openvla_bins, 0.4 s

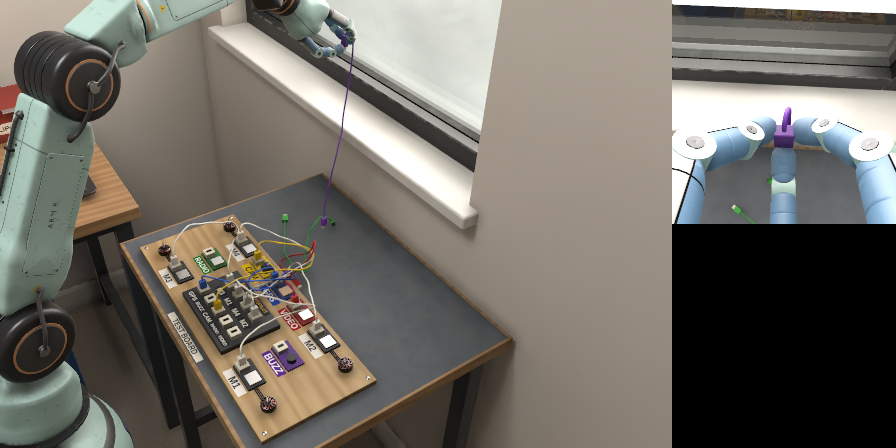R 12 -352 1199, 62 22 75, 26 85 -46, 13, tips 0 -14 147, 11 8 146, -14 8 147. Base. Camera 934, 0 -79 -61

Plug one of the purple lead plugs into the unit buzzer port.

166 170 130 126 126 130 0 128 128 128 128 128 128 128 128 128 128 128 128
